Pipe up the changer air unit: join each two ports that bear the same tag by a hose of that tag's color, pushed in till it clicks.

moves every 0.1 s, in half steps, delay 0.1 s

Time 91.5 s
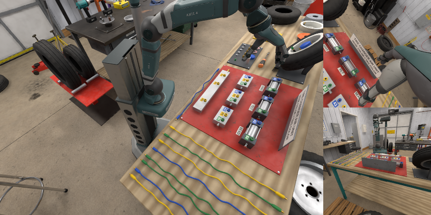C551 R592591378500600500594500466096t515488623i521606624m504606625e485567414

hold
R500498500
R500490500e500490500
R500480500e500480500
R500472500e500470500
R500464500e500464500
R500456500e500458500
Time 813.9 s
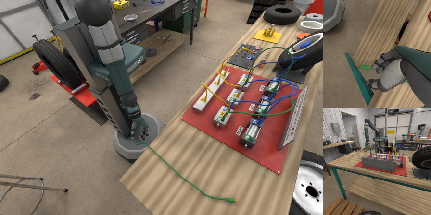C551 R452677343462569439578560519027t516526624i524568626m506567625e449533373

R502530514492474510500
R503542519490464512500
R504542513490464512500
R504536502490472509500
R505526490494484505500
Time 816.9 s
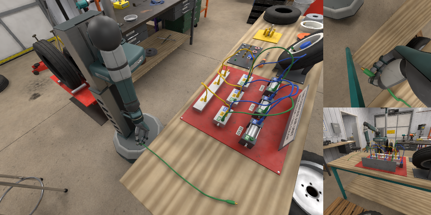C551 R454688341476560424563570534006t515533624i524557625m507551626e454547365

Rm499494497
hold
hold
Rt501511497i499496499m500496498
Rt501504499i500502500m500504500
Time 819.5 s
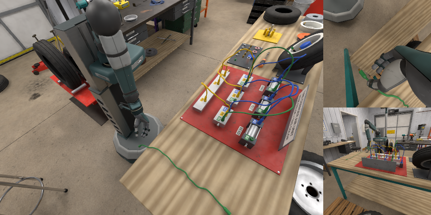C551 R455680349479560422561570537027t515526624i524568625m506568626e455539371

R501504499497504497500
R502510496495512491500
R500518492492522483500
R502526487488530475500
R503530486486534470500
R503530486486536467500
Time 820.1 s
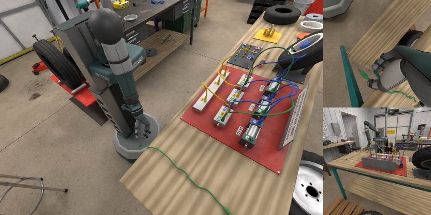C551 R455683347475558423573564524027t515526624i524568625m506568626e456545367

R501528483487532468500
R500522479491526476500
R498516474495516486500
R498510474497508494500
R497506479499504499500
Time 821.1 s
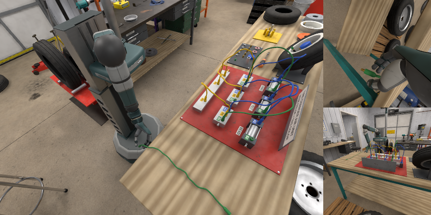C551 R455691338467558425589544495027t515526624i524568625m506568626e454559360

Rt500505500i500495500m500494500
Rt500504500i500495500m500494500
Rt500504500i500495500m500494500
Rt500504500i500495500m500494500
Rt500504500i500494500m500494500
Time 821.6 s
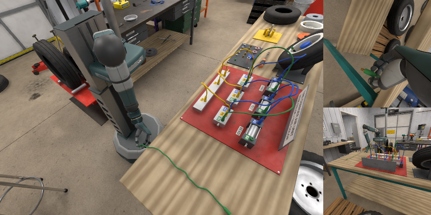C551 R455691338467558425589545495012t515532624i524560626m506560626e454558360

Rt500499500i500498500m500494500
Rt500499500i500500499m500494500
Rt501508498i499495498m500497498
Rt501515496i499492498m499496497
Rt501514496
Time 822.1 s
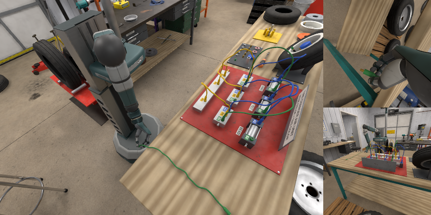C551 R455691338467558425589545495007t515533625i524557625m507552626e454558360

hold
Rm500496498
hold
hold
Rt502510497i498494497m500498498
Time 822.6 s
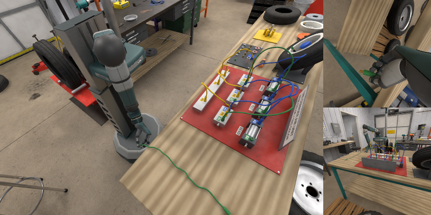C551 R455691338467558425589545495004t514535624i525557626m506552625e454558360

Rt502504499i499499499m500503500
Rt501497500i500505500m500510501
Rt501494500i500507500m500511501
Rt501493500i499506499m500510500
Rt500495500m500505500
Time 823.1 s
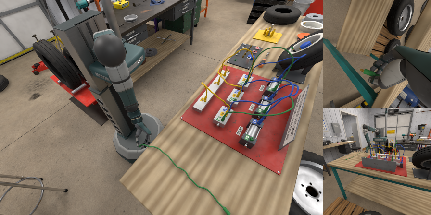C551 R455691338467558425589545495012t515533624i525561626m506560625e454558360

Rt500498500i499501500m500501500
hold
hold
hold
hold
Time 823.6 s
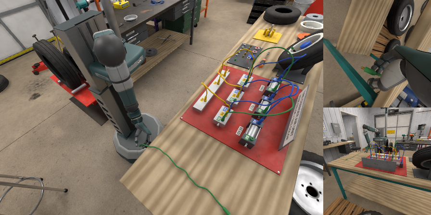C551 R455691338467558425589545495020t515529624i523564625m506564625e454558360

hold
R503500503t500497500i500503500m500504500
R504502504499500499500
R504502504
R504502504499500499500
hold
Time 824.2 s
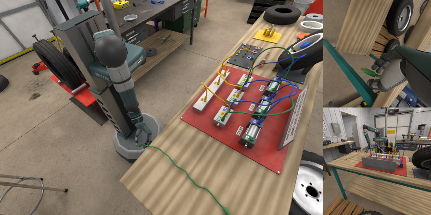C551 R455691339468557425590544495026t515526624i523567626m506568625e455559360

hold
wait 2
Rt500505500i500495500m500495500
R499498501
Rt500505500i500494500m500495500
R500500500t500504500i500494500m500495500
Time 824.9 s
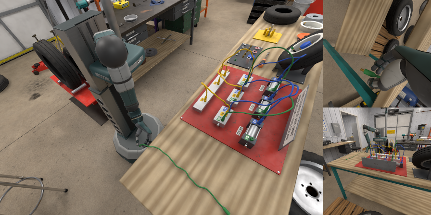C551 R455691339468557425590543495019t515530624i524563626m506564625e455559360

Rt500503500i500494500m500495500
Rt500504500i500494500m500495500
Rt500504500i500494500m500495500
Rt500499500i500499499m500495500
Rm500495500
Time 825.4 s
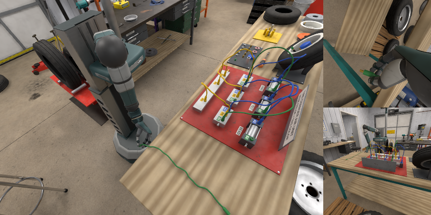C551 R455691339468557425590543495009t515533625i524557627m506557625e455559360

Rm500495500
Rt501506499i500496499m500499499
Rt501512497i499492499m500498498
Rt501514496i499492498m500498497
Rt501510497i498493498m500498498
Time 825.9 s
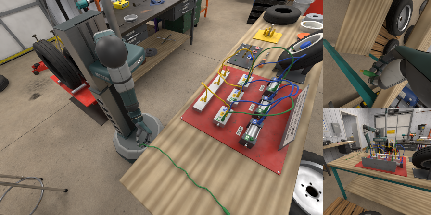C551 R455691339468557425590543495006t515534624i524556626m506553625e455559360

Rt502511497m499497498
Rt502512497i498492498
hold
Ri498492497m500496498
Rt503513496i498491496m500495498
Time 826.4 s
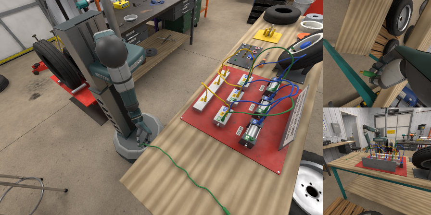C551 R455691339468557425590543495005t514535624i524556627m506553624e455560360

R500496500t503516495i498490496m500494498
R497476500504500502500t504521492i497487495m499492496
R496450498508502503500t504523492m499491496
R493422498510502505500i497487495
R490404498511502506500t504523491i497486495
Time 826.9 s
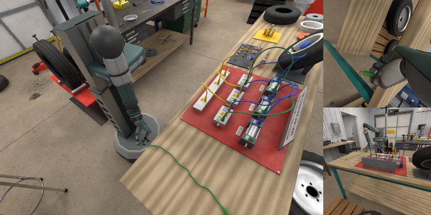C551 R455684339466560427589545496003t513535624i524555626m505552624e454553362

R489394497513504505500t505525490i496485494m500490495
R489392497515504505500t505526489i495484493m500489494
R489392499514506503500
R489394499513510502500
R489394499511514498500t505527489
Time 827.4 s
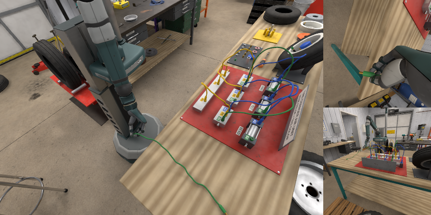C551 R452657339461566436587549498002t513536624i524555626m508551624e443521383

R489394502512518495500
R488394505512522492500
R488392505513528491500
R490392507512532486500
R490394509508536482500
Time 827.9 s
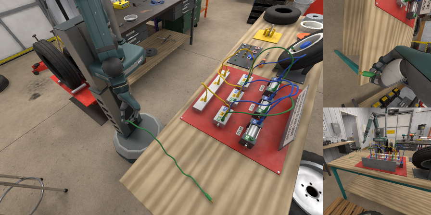C551 R450629341455575452589543486002t513536624i524555626m508551624e430504413

R490394509507540480500
R487396509509544481500
R488394508512546481500
R488396508516546482500
R488396508519546485500
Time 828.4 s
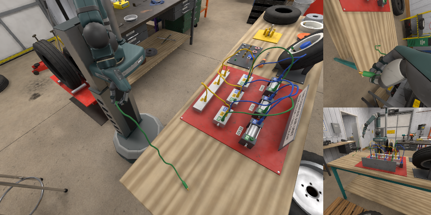C551 R447601345456587476584530455002t513536624i524555626m508551624e421502439

R487394506522546485500
R488394505523548487500
R488396505522548488500
R488406505520546490500
R488416505517540492500
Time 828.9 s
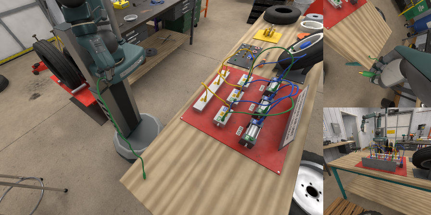C551 R445574349465593511563532429002t513536624i524555626m508551624e419503446

R490436504514532495500
R491458502510522496500
R494478500
R497492500503504500500
hold
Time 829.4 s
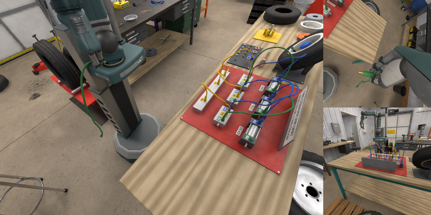C551 R444561351472593526548537420002t513536624i524555626m508551624e420502444

hold
hold
hold
hold
hold
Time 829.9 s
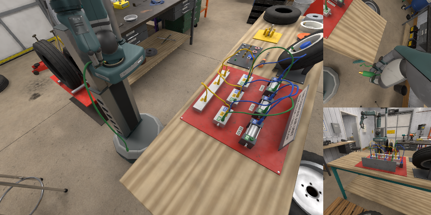C551 R444561351472592527548537420002t513536624i524555626m508551624e420502444

hold
hold
hold
hold
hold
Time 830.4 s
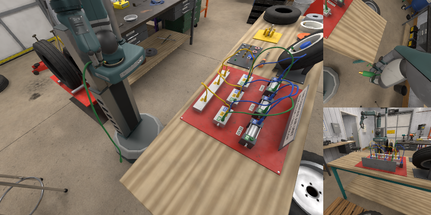C551 R444561351472592527548537420002t513536624i524555626m508551624e420502444

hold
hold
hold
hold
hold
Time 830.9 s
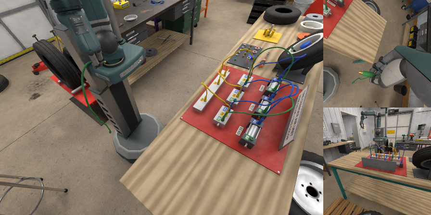C551 R444561351472592527548537420002t513536624i524555626m508551624e420502444

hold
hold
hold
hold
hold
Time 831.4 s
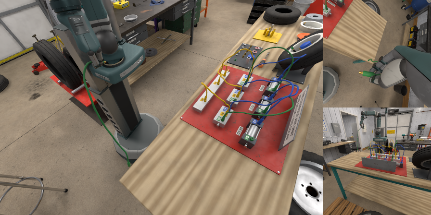C551 R444561351472592527548537420002t513536624i524555626m508551624e420502444

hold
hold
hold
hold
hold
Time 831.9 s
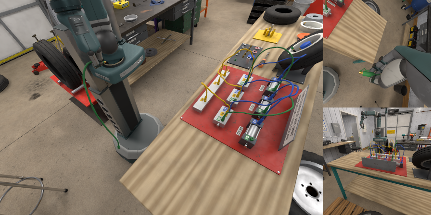C551 R444561351472592527548537420002t513536624i524555626m508551624e420502444

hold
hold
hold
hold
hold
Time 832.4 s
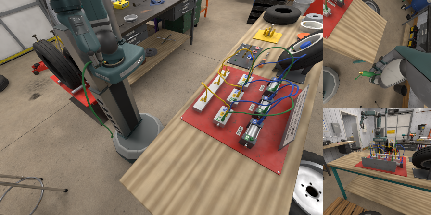C551 R444561351472592527548537420002t513536624i524555626m508551624e420502444

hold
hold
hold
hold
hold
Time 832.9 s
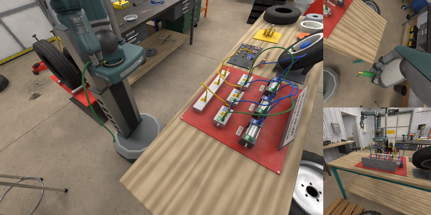C551 R444561351472592527548537420002t513536624i524555626m508551624e420502444

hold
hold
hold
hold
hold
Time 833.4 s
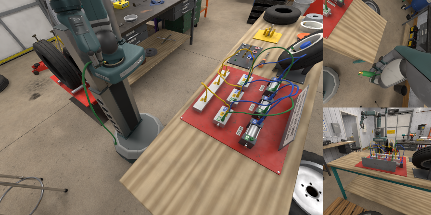C551 R444561351472592527548537420002t513536624i524555626m508551624e420502444

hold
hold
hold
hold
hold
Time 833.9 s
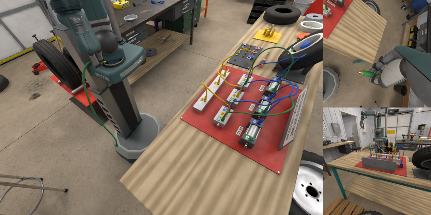C551 R444561351472592527548537420002t513536624i524555626m508551624e420502444

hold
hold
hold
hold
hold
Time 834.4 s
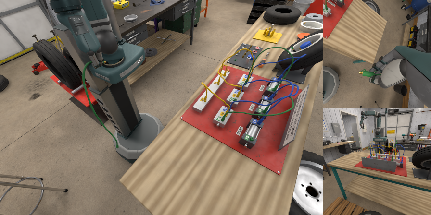C551 R444561351472592527548537420002t513536624i524555626m508551624e420502444

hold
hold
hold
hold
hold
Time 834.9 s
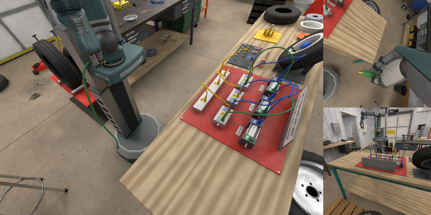C551 R444561351472592527548537420002t513536624i524555626m508551624e420502444

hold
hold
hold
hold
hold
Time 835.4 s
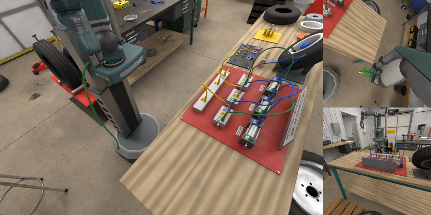C551 R444561351472592527548537420002t513536624i524555626m508551624e420502444

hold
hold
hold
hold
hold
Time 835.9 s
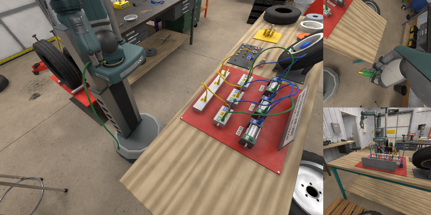C551 R444561351472592527548537420002t513536624i524555626m508551624e420502444

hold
R514512512501500499500
R530524524504500499500
R546536539509500498500
R557544548510500499500
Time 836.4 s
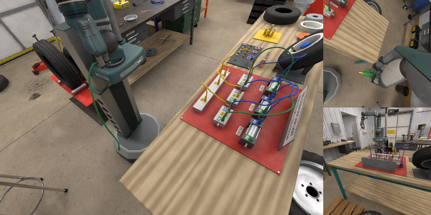C551 R448564354473592529548539421002t513536624i524555626m508551624e419502445

R564550552510500499500t505524490i497484494m497491495
R566550554510498499500t505526489i496483494m497490495
R564552555507496499500
R564552558504494499500t506526489
R564552561502492496500i496483493m500490495
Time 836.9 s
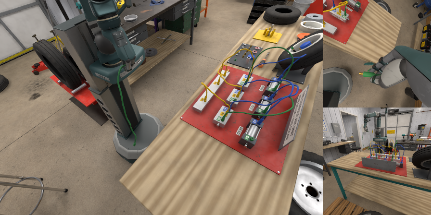C551 R463578368473589536550545426001t512537624i523555627m505550624e417502444

R564552561499490496500
R561552561497486494500
R559552562496484493500
R559552565495482491500
R558554566493482490500
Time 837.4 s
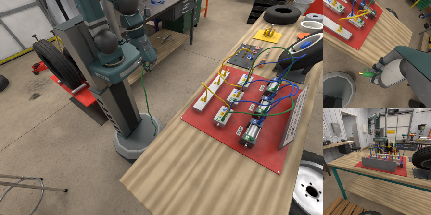C551 R478592383473591532561542432001t513536624i523555627m507550624e413503443

R558554566494480487500
R558552566494478487500
R558550569495476488500
R559548571495474488500
R558548572495470488500
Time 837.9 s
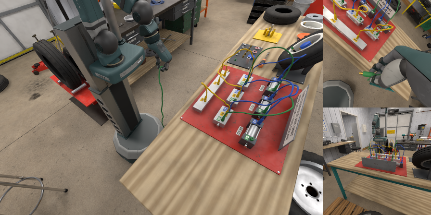C551 R492606399477595522577532445001t513536624i523555627m507550624e413502439

R557546575494468487500
R557544575494466487500
R559542576494466487500
R557540578494464487500
R556540579494464487500
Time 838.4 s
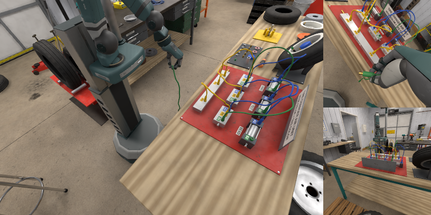C551 R507618417481598510593521469001t513536624i523555627m507550624e424502433

R557542575492464485500
R559544568491464484500
R561544549488466478500
R561544531484468474500
R556544505480470472500
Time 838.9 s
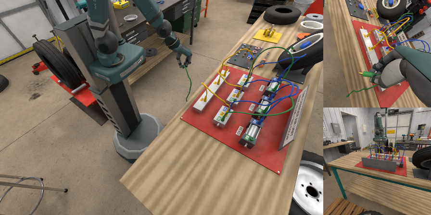C551 R523629431494600497600506499001t513536624i523555627m507550624e442504432

R553542487476474471500
R549538474474478469500
R545538467472480469500
R546538464469480469500
R546538464467482470500
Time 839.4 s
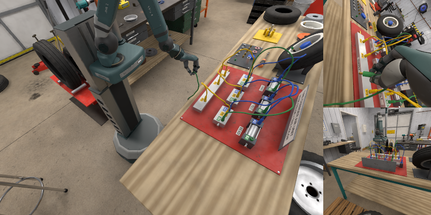C551 R537639426522595476596483522001t513536624i523555627m507549624e462511431

R543536467470486473500
R535532470473488476500
R526524479478492482500t505524491i497484494m498492496
R519516485484494488500t504520493i498486495m499494497
R509508492m499494497
